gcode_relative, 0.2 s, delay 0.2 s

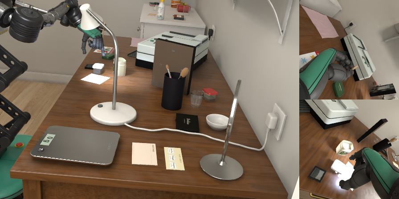R 485 49 99, 1 1 -100, 100 -9 1, 47, tips 16 7 125, 15 95 127, 6 44 74, -10 40 66, -22 39 60. L 476 379 142, 71 -70 -3, -68 -71 19, 0, tips 14 -41 124, 23 -53 125, 6 -54 125, -11 -43 56, -22 -42 51. Base. Camera 737 -1382 529, 1 91 -41, 100 3 9

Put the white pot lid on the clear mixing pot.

T1 G91 G1 X0.0 Y0.0 Z0.0 A0.0 B0.0 C0.0 S70.2
T1 M100 (thumb) -0.6 -1.6 -1.5
